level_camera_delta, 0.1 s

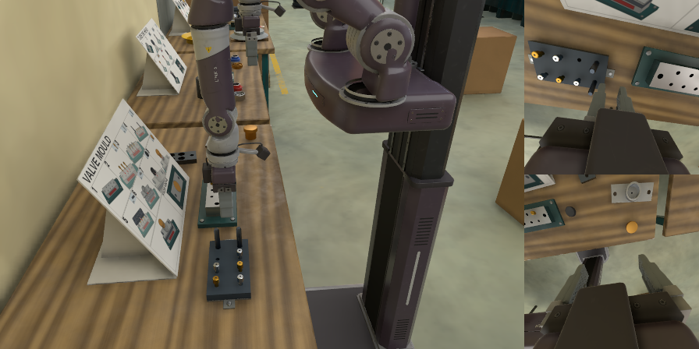R -38 342 1276, 0 100 0, -8 0 100, 94. L -90 556 787, 0 100 0, -7 0 100, 24. Base. Camera 658, -1 51 86, 100 2 0

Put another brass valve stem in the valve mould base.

R499500499500500500500 L514504445500500500500 B500500500
